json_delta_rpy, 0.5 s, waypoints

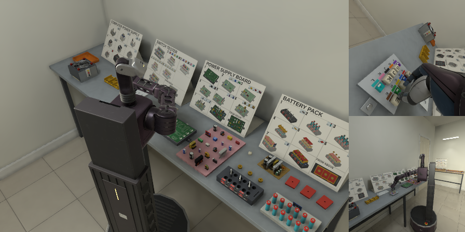R 453 293 49, 15 -18 -97, 37 92 -11, 9, tips 13 23 105, 13 53 104, 6 37 63, -8 34 55, -18 33 50. Base. Camera -821 -716 1210, 67 38 -64, 45 -89 -6

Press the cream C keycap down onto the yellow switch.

{"arm": {"position": {"x": 3.4, "y": -40.2, "z": 33.2}, "rotation": {"roll": -0.3, "pitch": 1.2, "yaw": -6.1}, "grip": 0.24, "thumb": {"thumb_x": -1.0, "thumb_y": -3.0, "thumb_z": -0.5}, "index": {"index_x": -0.4, "index_y": 13.1, "index_z": 2.7}, "middle": {"middle_x": 0.0, "middle_y": -0.1, "middle_z": 0.0}, "little": {"little_x": 0.2, "little_y": 0.0, "little_z": 0.1}}, "base": {"forward": -0.1, "left": -0.2, "turn_left": 0.0}}
